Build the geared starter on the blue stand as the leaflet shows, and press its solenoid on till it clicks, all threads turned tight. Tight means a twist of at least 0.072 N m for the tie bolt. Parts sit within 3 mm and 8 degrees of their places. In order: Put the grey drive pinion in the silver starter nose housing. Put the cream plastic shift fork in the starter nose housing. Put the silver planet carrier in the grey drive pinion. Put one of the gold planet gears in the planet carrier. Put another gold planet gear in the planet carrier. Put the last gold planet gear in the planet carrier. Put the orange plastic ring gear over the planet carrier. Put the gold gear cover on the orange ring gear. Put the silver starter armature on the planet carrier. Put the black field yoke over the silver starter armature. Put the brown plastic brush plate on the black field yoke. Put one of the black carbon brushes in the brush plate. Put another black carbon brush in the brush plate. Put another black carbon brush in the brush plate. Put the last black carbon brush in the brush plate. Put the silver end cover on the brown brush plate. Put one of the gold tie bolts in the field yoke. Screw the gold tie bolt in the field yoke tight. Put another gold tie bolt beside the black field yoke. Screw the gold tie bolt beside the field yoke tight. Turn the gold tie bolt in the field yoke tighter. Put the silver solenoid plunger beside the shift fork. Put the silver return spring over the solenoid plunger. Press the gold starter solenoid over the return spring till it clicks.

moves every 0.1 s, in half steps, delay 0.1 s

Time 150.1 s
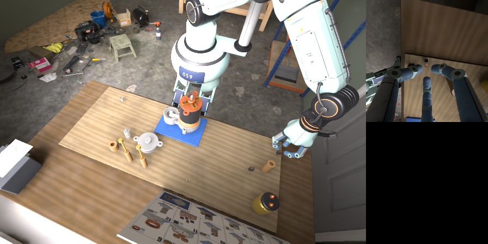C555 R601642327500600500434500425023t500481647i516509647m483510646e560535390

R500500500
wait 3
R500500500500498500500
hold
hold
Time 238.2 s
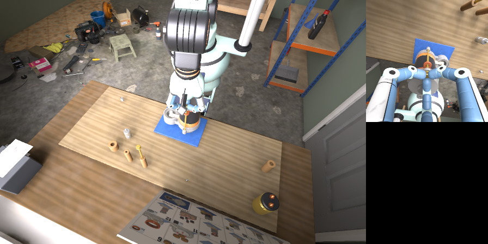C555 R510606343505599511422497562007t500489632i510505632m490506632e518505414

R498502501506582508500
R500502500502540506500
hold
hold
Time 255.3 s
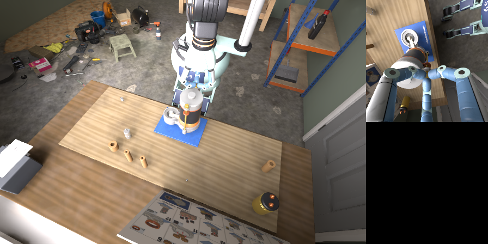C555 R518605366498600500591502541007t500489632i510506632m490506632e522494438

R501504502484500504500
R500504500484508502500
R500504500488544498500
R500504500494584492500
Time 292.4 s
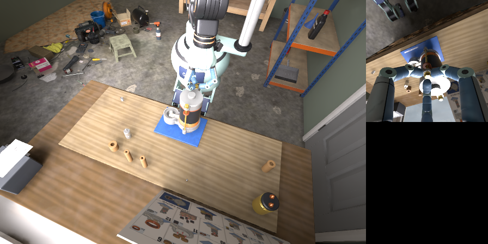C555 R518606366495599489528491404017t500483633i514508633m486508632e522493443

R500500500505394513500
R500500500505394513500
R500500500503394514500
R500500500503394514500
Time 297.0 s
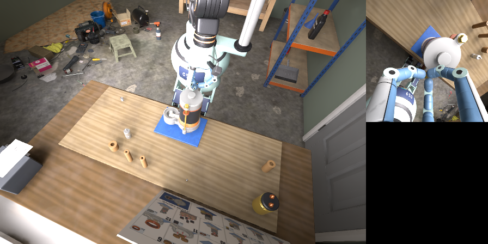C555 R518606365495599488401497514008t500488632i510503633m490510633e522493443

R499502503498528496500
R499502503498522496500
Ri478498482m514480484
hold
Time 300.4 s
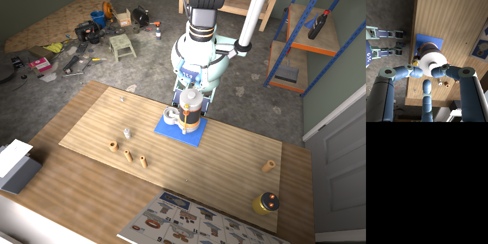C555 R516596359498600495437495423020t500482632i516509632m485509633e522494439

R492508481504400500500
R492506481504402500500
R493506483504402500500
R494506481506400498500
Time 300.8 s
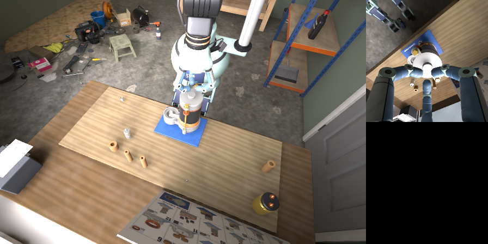C555 R514598355500600499506499400020t500482632i516509632m485509633e521496432

R492508481505400496500
R492508481503402497500
R492506481502400495500
R494506481504402494500
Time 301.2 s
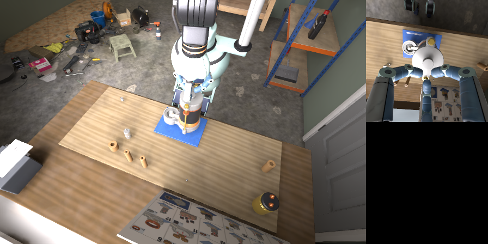C555 R512599351502600504579501438020t500482632i516509632m485509633e520499426

R492508481501402493500
R492508481501402491500
R492506481501402491500
R493508483501410491500
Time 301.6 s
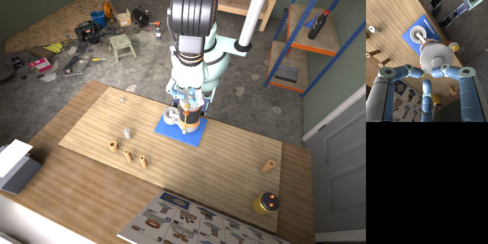C555 R511601347504600508600496508020t500482632i516509632m485509633e519502420

R494510485501422491500
R496512491501442493500
R498514494500466496500
R498510496499484498500
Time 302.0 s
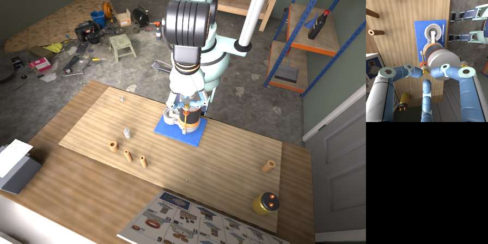C555 R510602344505599511581490558020t500482632i516509632m485509633e518505415

hold
hold
hold
hold
R503508501
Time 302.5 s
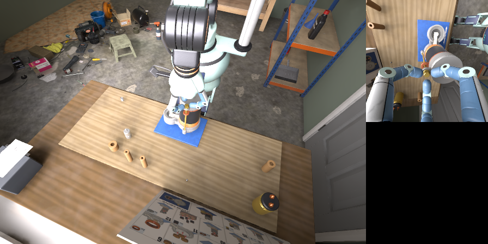C555 R510604344505599512574489566020t500482632i516509632m485509633e517505414

R503514501
R502512499
hold
hold
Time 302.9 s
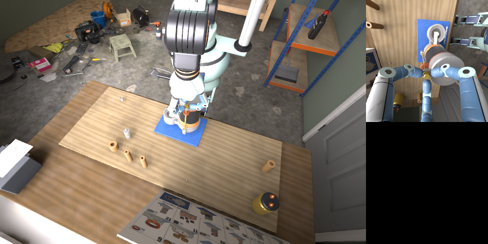C555 R510606344505599512574489566020t500482632i516509632m485509633e517506413

hold
Rt500505500i496498500m504498500
hold
Rt500505500i496498500m504498500
Rt500504500i495498500m504497500
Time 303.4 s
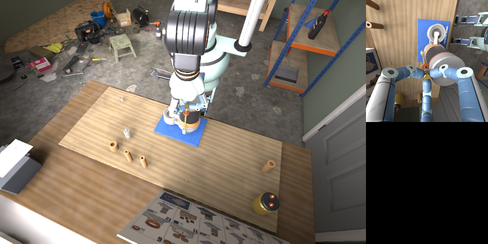C555 R510606344505599512574489566014t500486633i514507633m487508633e517506413

Rt500499500i496498500m504497500
Rt500500499i499500499m501499499
Rt500506496i493496494m508496494
Rt500511492i486492488m514492487
Rt500515489i482490484m518490483
Ri483490486m517490485
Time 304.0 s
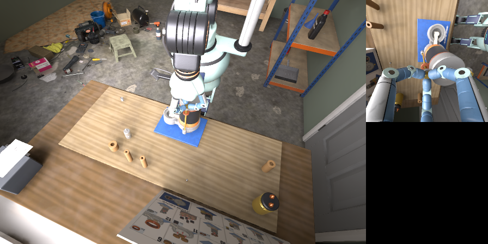C555 R510606343505599512574489566008t500488632i510506631m490506632e517506413

hold
Ri484490486
R500500500502524504500
R500500500503566507500
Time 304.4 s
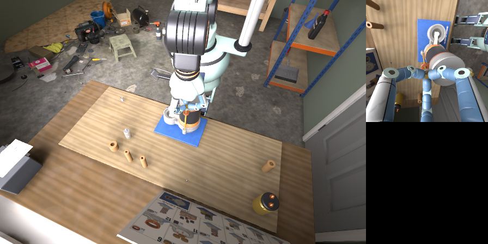C555 R510606343504599512576489564007t500488632i510506631m490506632e517505413

R500500500505594511500
R500500500505606511500
R500500500505606511500
R500500500505606511500
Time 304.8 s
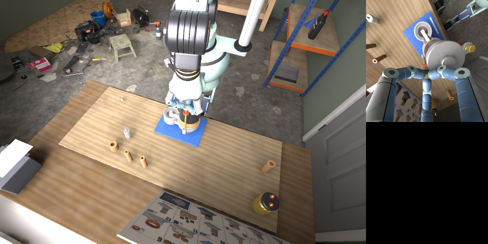C555 R510606343504599511600496500007t500488633i510506632m490506632e518505413

R500500500505606511500
R500500500505608511500
R500500500506606510500
R500500500506606510500
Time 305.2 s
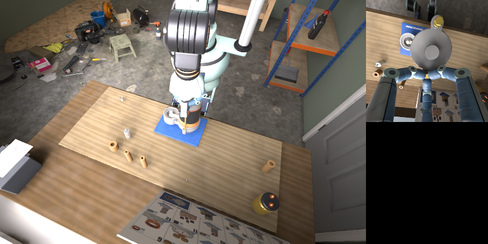C555 R510606343504599511577504436007t500489632i510505631m490506632e518505414

R500500500507606512500
R500500500505606513500
R500500500505606511500
R498500501505606511500
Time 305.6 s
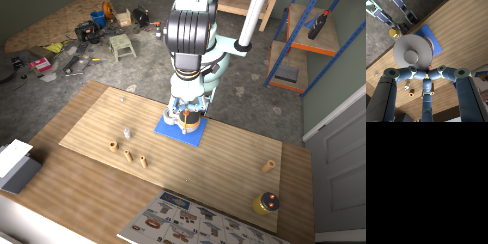C555 R510606343504599511497511401007t500489632i510506631m490506632e518505413

R498500501505608511500
R500502500505606511500
R500502500506606510500
R500502500507606512500i483491487
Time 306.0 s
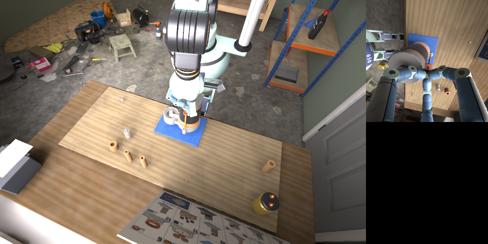C555 R510606343504599511426511434006t500489632i510506631m490506632e518505414

R498502501505606513500
R498502501505606511500
R498502501505606511500
R500502500505608513500
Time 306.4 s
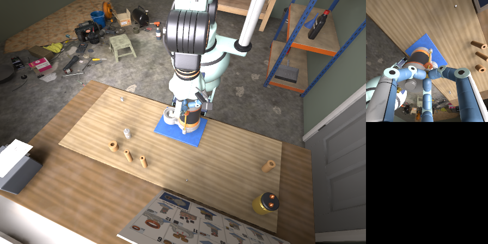C555 R510606343505599511400504508007t500489632i510506632m490506632e518505413

R500502500505606513500
R498502501505606511500t500514489i481493486m516487484
R498504501504592509500i480495485m515485483
R498504501505562507500
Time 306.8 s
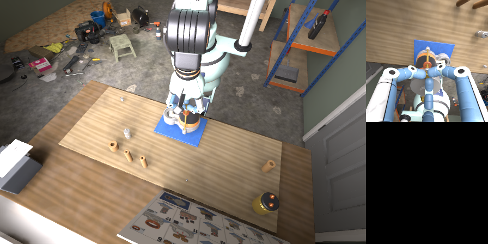C555 R510606343504599511435494575008t500489632i512502632m492510633e518505414

R501504502504542505500i480497486m514482483
R501502502502536504500
R501502502502536504500
R498504501502536504500i480498486m513482484
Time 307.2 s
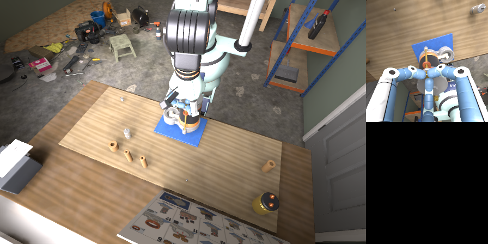C555 R510606343504599511464491593008t500489632i512503632m492510632e518505413

R500500500499490498500
hold
Ri480499486m513481483
hold
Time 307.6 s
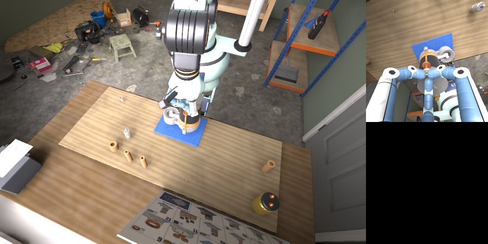C555 R510606343505599511463491592007t500489632i510504632m491509633e517505413

hold
Rt500509494i489497493m510491491
Rt500502499i499498499m502498499
Rt500498500i503499500m499501500
Rt500496500i504500500m497502500
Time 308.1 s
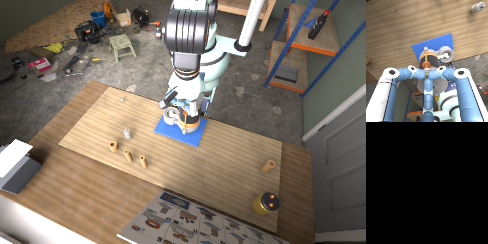C555 R510606343505599511463491592007t500488632i509506632m492509633e517505413

Rt500495500i505501500m495503500
hold
Ri503502500m497500500
Rt500499500i501502501m498498500
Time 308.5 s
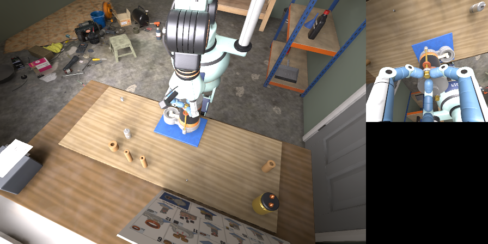C555 R510606343505599511463491592017t500484632i514507632m487512633e518505413

Rm498498500
hold
Rm499499500
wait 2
R500484500
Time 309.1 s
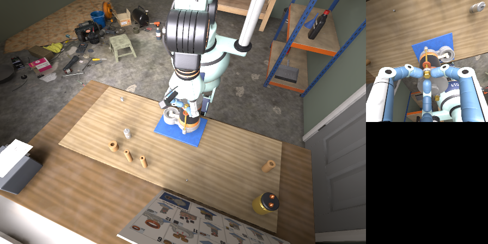C555 R510606343505599511463491592018t500483632i515509633m485509633e518505413

R500468500
R500464500
R500470500
R500482500
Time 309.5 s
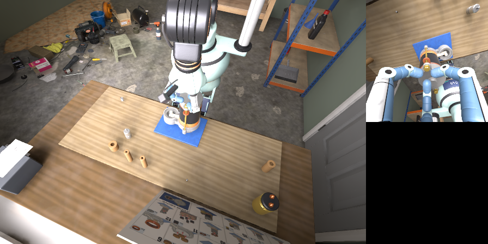C555 R510600343505599511463491592018t500483632i515509633m485509633e518504415

hold
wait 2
Rt500497503i503501502m498501502
Rt500484512i514508511m486508511
Rt500463517i535520517m466520517
